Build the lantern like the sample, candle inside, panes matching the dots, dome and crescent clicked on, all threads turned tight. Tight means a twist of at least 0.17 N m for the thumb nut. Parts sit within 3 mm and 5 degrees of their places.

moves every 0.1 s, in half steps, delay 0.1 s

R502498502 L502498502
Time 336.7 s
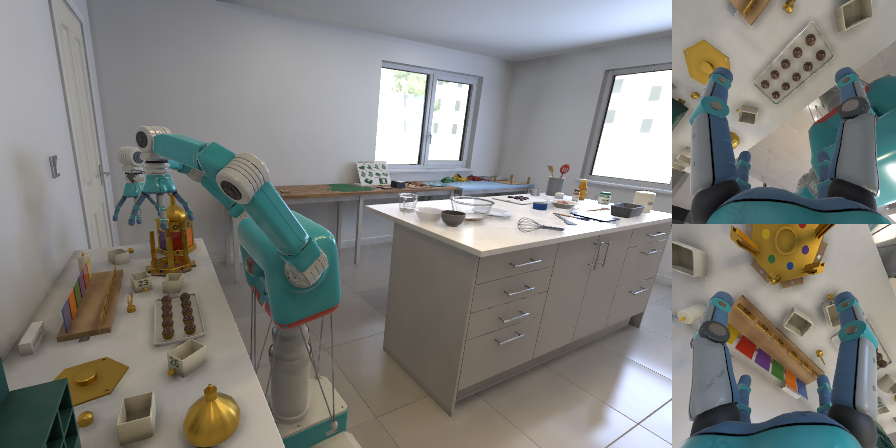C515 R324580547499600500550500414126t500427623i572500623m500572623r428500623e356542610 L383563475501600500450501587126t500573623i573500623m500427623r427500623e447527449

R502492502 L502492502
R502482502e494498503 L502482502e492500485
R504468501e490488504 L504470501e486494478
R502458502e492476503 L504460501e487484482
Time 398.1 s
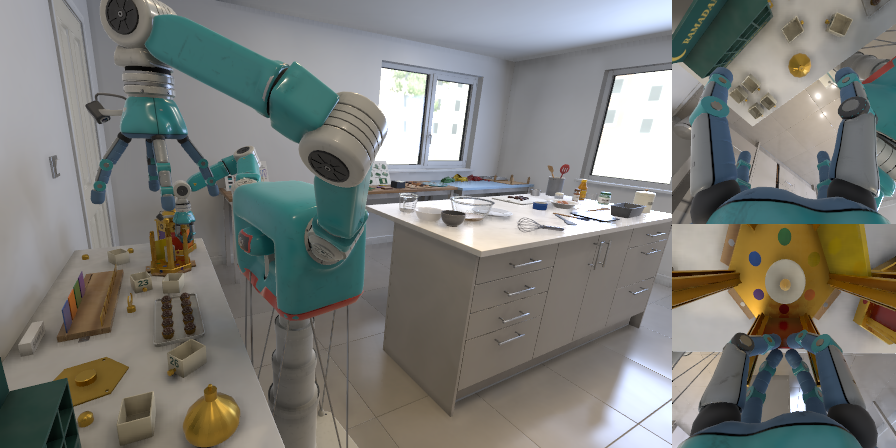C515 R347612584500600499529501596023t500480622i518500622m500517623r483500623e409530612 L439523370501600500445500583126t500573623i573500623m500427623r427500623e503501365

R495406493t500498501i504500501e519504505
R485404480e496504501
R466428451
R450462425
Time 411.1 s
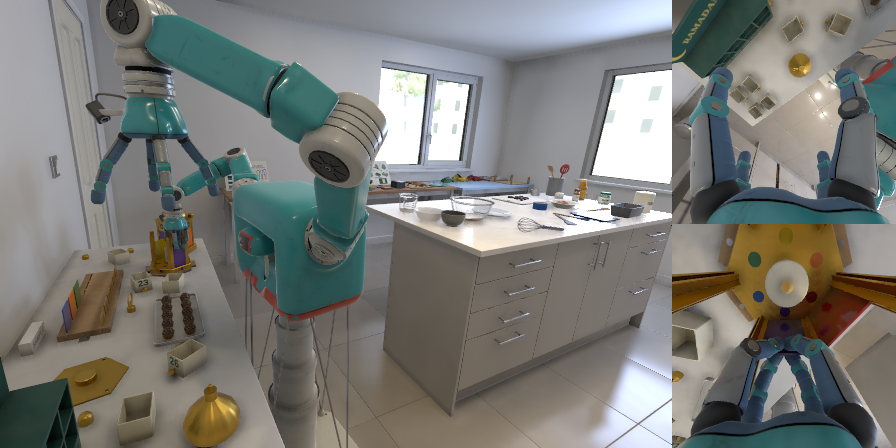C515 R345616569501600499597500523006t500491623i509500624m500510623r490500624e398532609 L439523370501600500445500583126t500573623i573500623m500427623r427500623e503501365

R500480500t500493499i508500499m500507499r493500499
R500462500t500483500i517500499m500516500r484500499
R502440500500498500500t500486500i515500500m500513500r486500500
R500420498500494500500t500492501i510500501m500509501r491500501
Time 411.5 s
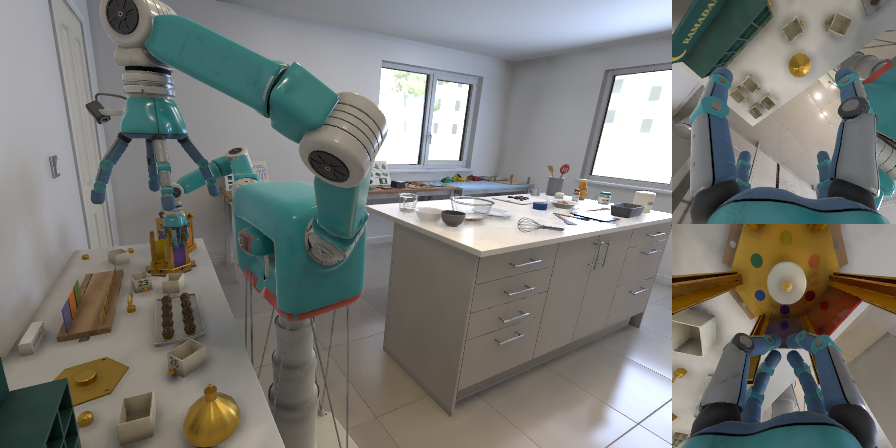C515 R345610569501600499597500523026t500480623i519500622m500519623r481500622e401532610 L439523370501600500445500583126t500573623i573500623m500427623r427500623e503501365

R497406492500488500500i503500501m500503501e513506506
R486412476500482500500
R470440448500474500500
R458476424500470498500
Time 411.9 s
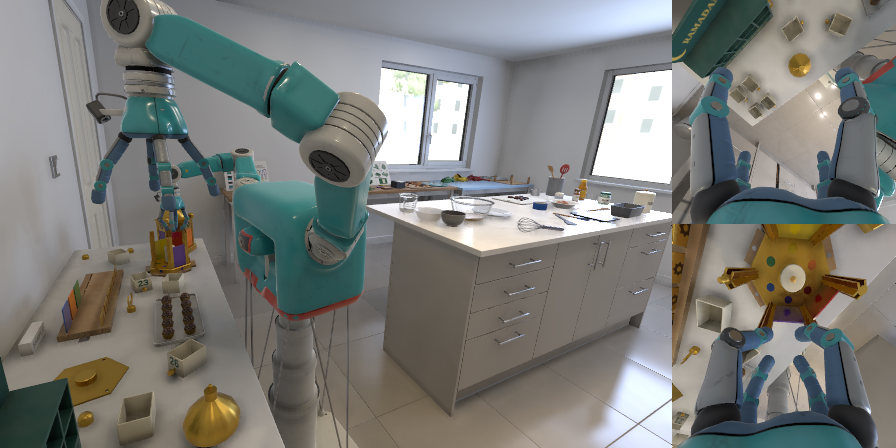C515 R343592565500600499594500533036t500475623i525500623m500525623r475500623e398532609 L439523370501600500445500583126t500573623i573500623m500427623r427500623e503501365

R452506412502468498500
R452524410500468500500
R454528410500468502500
R454526410500468502500
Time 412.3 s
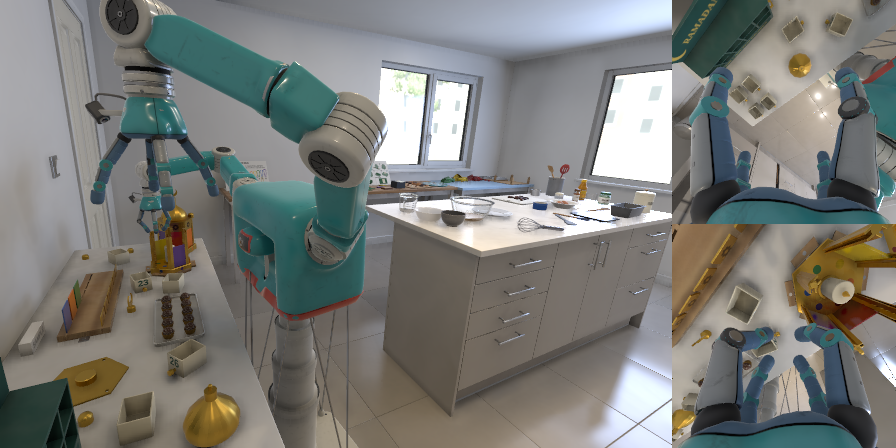C515 R333594545501600500583499555036t500475623i525500623m500525624r475500623e378532597 L439523370501600500445500583126t500573623i573500623m500427623r427500623e503501365

R452524410498468500500
R452524410498468500500e429506424
R452522410500468502500
R452520410500468502500
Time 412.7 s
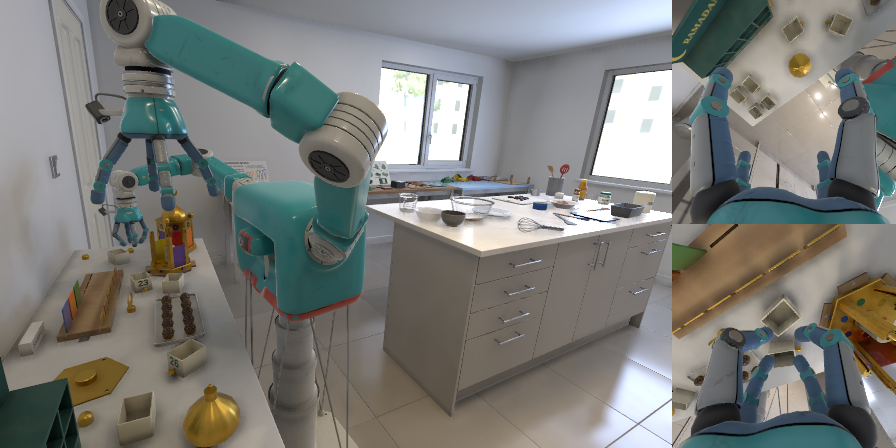C515 R322600525501600500567499574036t500475623i525500623m500525624r475500623e362534581 L439523370501600500445500583126t500573623i573500623m500427623r427500623e503501365

R452524410498468500500
R452524410498468500500
R452522410500470502500
R457522416500472502500
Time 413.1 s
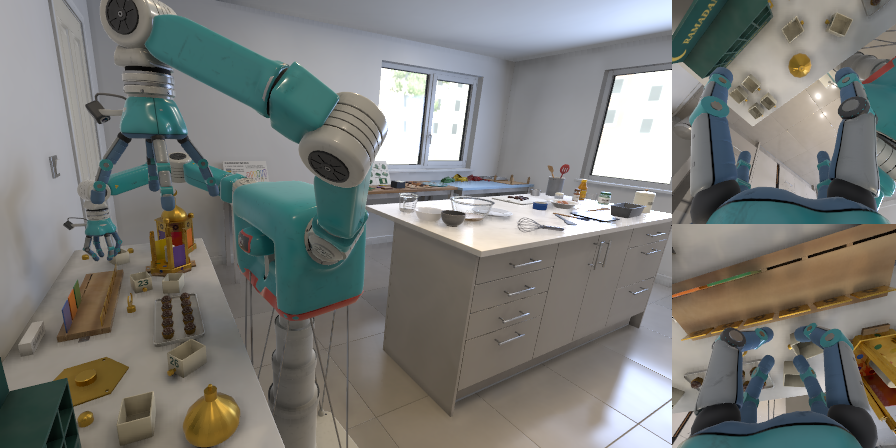C515 R311606505501600500547499588036t500475623i525500623m500525624r475500623e351539560 L439523370501600500445500583126t500573623i573500623m500427623r427500623e503501365

R463522429498476502500
R472520448498482502500
R483516468500488500500
R493510483500494500500
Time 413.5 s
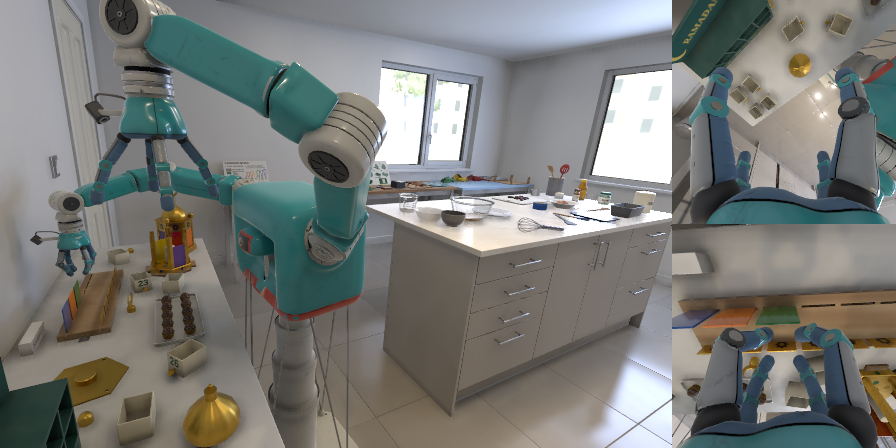C515 R304610491500600500533500594036t500475623i525500623m500525624r475500623e348544548 L439523370501600500445500583126t500573623i573500623m500427623r427500623e503501365

R497504492
R500500498
hold
hold
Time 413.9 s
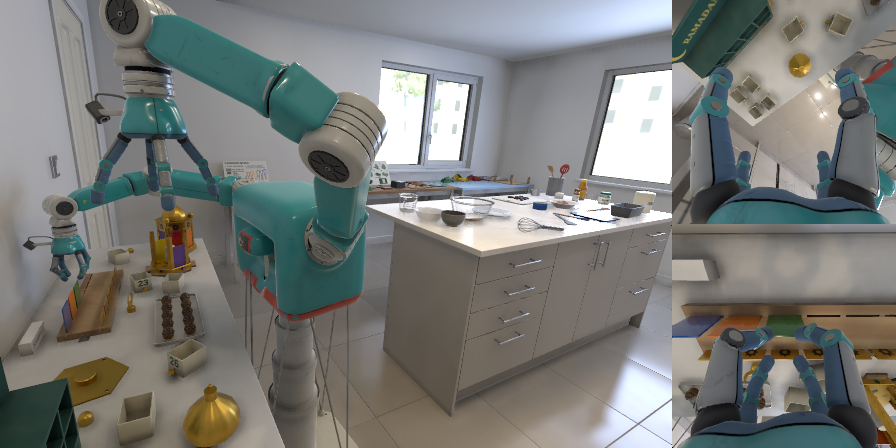C515 R302612489500600500530500595036t500475623i525500623m500525624r475500623e347546544 L439523370501600500445500583126t500573623i573500623m500427623r427500623e503501365

hold
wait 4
R500506502t500506500i494500500m500494500r506500500
R500514502
R502526502t500506500i494500500m500494500r506500500
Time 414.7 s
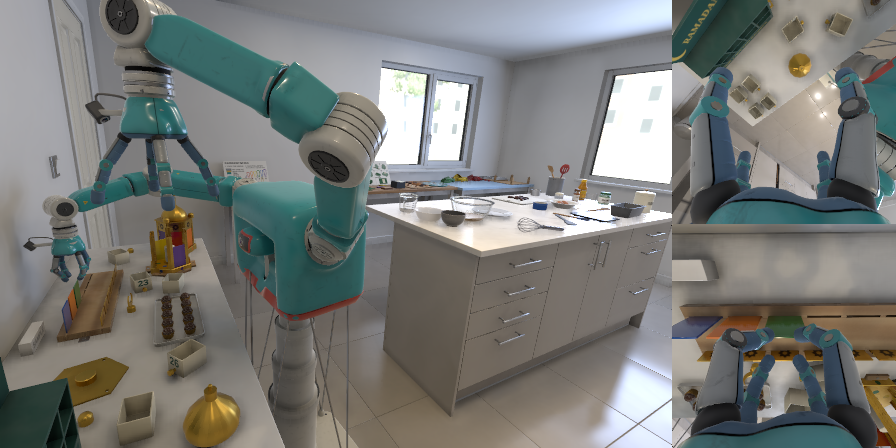C515 R302613489500600500530500595031t500478623i522500624m500523624r477500624e347546544 L439523370501600500445500583126t500573623i573500623m500427623r427500623e503501365

R502532502498498502500t500506500i494500500m500494500r506500500
R500528502t500506500i494500500m500494500r506500500
R500518502500500500500t500506500i494500500m500494500r506500500
R502508502t500506499i494500499m500493499r506500499
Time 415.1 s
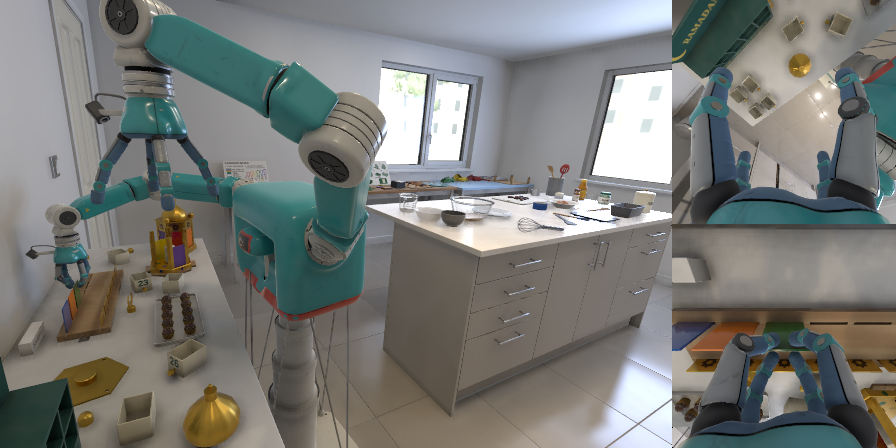C515 R302620489500600500530500595015t500486623i515500624m500515624r485500624e347550544 L439523370501600500445500583126t500573623i573500623m500427623r427500623e503501365

Rt500506499i494500499m500493499r506500499
Rt500505500i494500500m500494500r506500500
Rt500503500i495500500m500494500r505500500
Rt500500499i498500499m500498499r501500499
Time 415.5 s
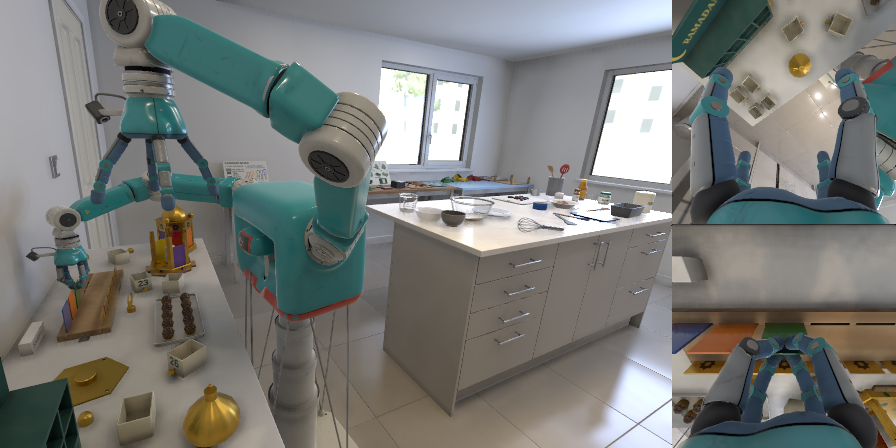C515 R302621489500600500530500595006t500491624i510500624m500510624r489500624e347550544 L439523370501600500445500583126t500573623i573500623m500427623r427500623e503501365

Rt500506496i491500494m500490494r509500494
Rt500512493i483500489m500482488r517500489
Rt500516490i478500485m500477484r522500485
Ri479500486r520500487
R500494500t500514491i480500486
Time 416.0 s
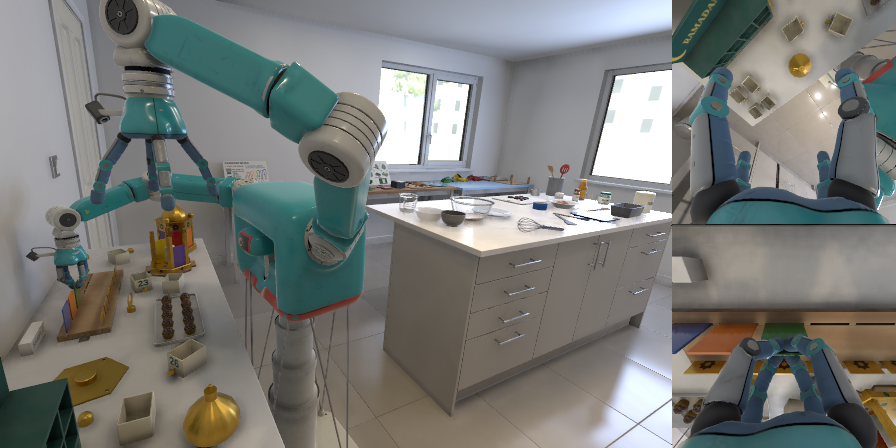C515 R302621489500600500530500595002t500492622i508500622m500508623r492500622e347550544 L439523370501600500445500583126t500573623i573500623m500427623r427500623e503501365

R500484502
R503468504
R505450517
R509436533502500502500
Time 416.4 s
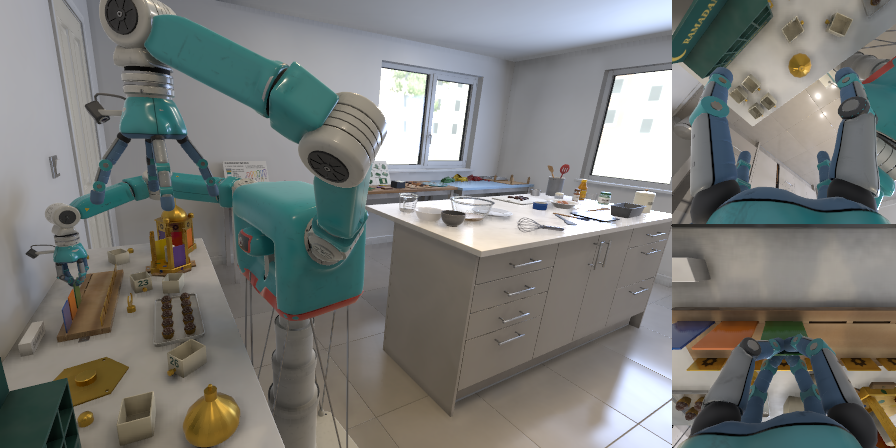C515 R302616490500600500530500595002t500493622i508500622m500508623r492500622e347547546 L439523370501600500445500583126t500573623i573500623m500427623r427500623e503501365

R515438560e515454558
R519446586502500502500
R521448596502500502500
R521446596504500501500
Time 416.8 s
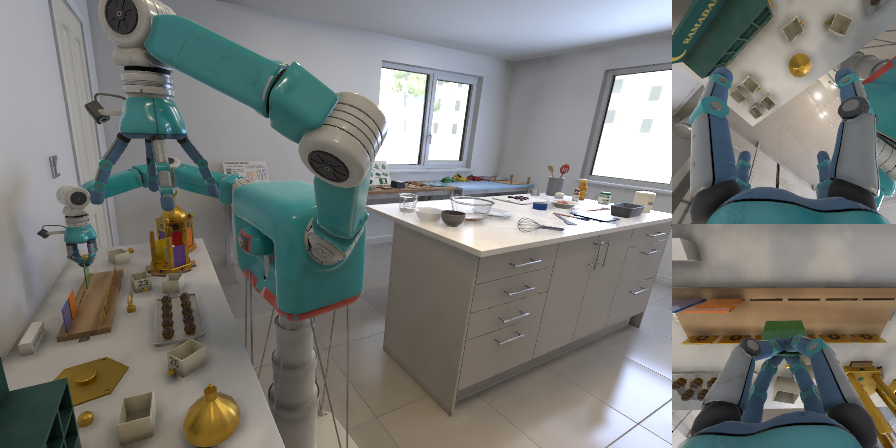C515 R306604505498600502530499595002t500493622i508500622m500508623r492500622e352537562 L439523370501600500445500583126t500573623i573500623m500427623r427500623e503501365

R521444594
R520444592504500499500
R520444592504500501500
R521444594504500501500
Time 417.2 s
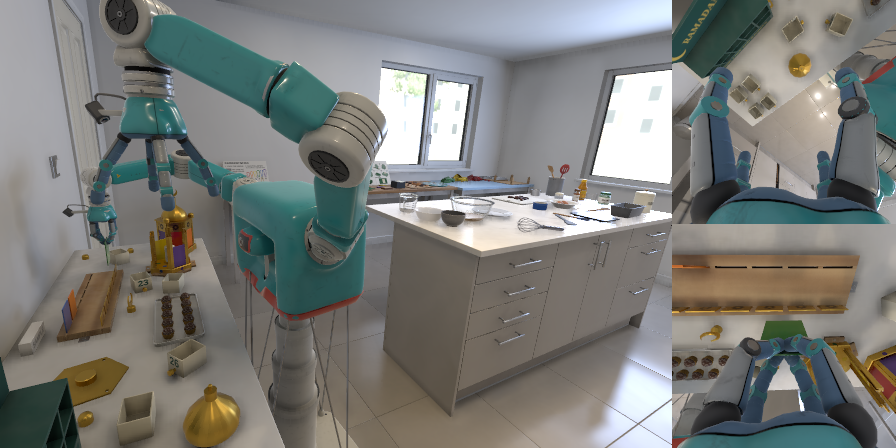C515 R310592525497600504530497595002t500493622i508500622m500508623r492500622e361532579 L439523370501600500445500583126t500573623i573500623m500427623r427500623e503501365

R521444594504500501500
R521446594
R521452596504500501500
R521462598
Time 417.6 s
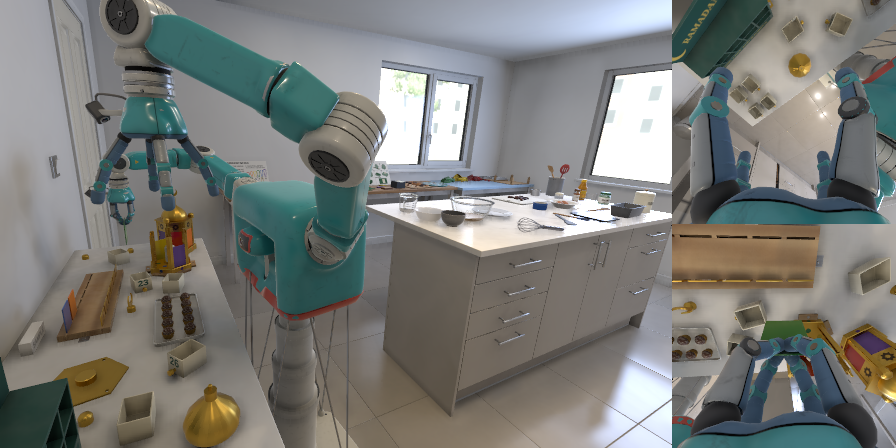C515 R314581546496600506530495595002t500493622i508500622m500508623r492500622e372530592 L439523370501600500445500583126t500573623i573500623m500427623r427500623e503501365

R520480590502500502500
R518494578
R513500555502500500500
R507502531
